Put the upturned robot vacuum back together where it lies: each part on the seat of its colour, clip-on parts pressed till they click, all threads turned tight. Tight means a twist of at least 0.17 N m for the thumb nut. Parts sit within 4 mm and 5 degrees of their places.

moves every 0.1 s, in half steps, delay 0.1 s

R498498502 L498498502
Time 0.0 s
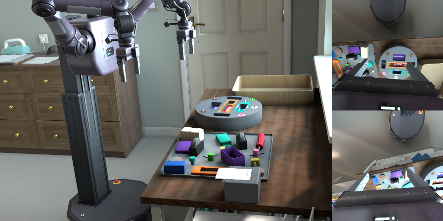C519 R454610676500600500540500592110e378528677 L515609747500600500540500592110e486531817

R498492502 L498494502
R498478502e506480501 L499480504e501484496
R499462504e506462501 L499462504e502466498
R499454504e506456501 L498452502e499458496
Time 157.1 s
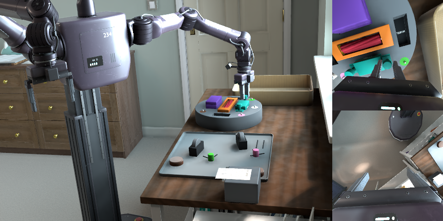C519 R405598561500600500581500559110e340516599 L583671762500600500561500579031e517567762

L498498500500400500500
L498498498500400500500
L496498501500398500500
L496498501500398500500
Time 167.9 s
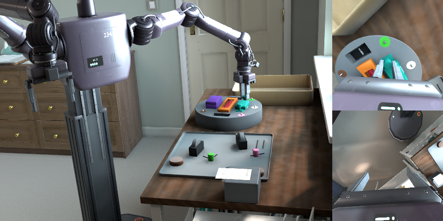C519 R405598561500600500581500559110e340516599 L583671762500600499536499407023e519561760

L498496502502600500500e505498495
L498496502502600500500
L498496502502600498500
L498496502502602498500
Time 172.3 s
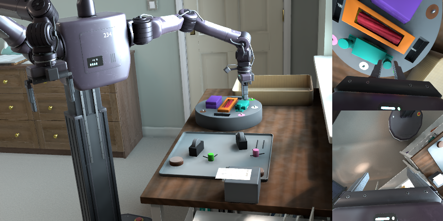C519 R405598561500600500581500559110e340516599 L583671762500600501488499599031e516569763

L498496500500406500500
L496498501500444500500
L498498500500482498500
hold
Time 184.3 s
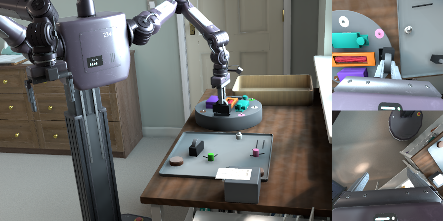C519 R405598562500600500581500559110e340516599 L550661724500600500457500410017e508545765

L494506518500490500500
L496508509500496500500
L497508503500498500500
L496506501
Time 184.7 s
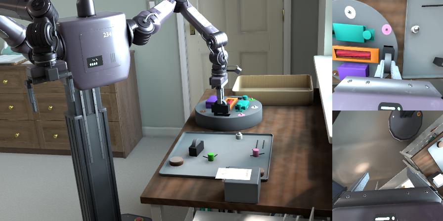C519 R405598561500600500581500559110e340516599 L549663726500600500462500408017e508545765

hold
hold
hold
L498504500
L500510500
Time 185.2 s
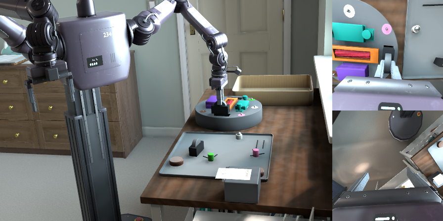C519 R405598561500600500581500559110e340516599 L549664726500600500462500408017e508545765

L500512500
L498512500
L496514501
L496518501
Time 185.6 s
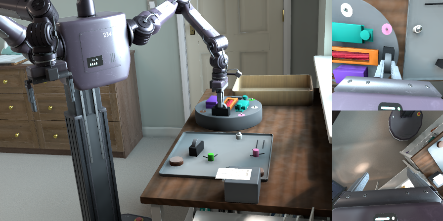C519 R405598561500600500581500559110e340516599 L549668726500600500462500408017e510547764

L496520501
L496520501
L498518500
L498518500
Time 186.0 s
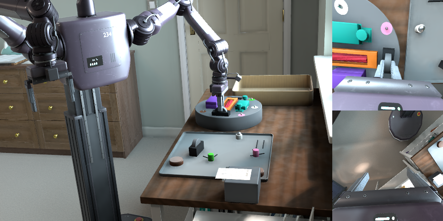C519 R405598561500600500581500559110e340516599 L549672726500600500462500408017e512549763

L496524501
L496532501
L496534501
L496530501
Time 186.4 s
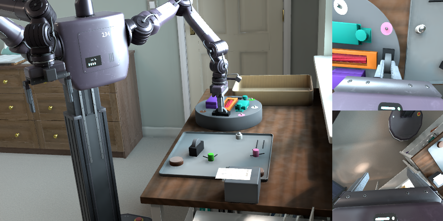C519 R404598561500600500581500559110e340516599 L549672726500600500462500408017e513549763

L496522501
L497512503
L496504501
L496496501
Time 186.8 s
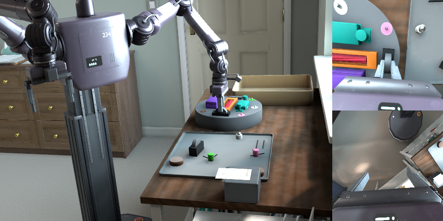C519 R405598561500600500581500559110e340516599 L549672726500600500462500408017e512549763

L496494501
hold
hold
hold
L496494501500500500510
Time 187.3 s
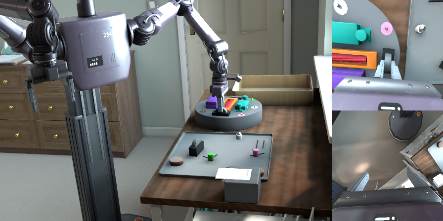C519 R405598561500600500581500559110e340516599 L549672726500600500462500408017e512549763

hold
hold
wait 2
L496496501
L498498500
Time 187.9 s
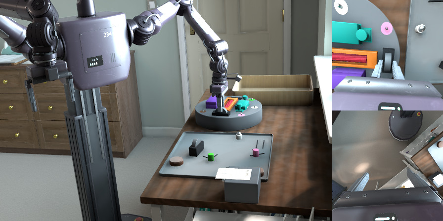C519 R405598561500600500581500559110e340516599 L549672726500600500462500408027e512548763

L498490500
L498478498
L497462495500496500500e484494510
L493454487500492500504
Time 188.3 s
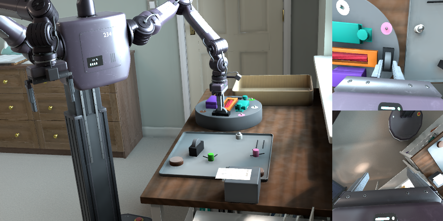C519 R405598561500600500581500559110e340516599 L549668726500600500462500407027e510547764

L488466472500482500500
L483486459500474500500
L481496449500470500500
L479498443500466500500
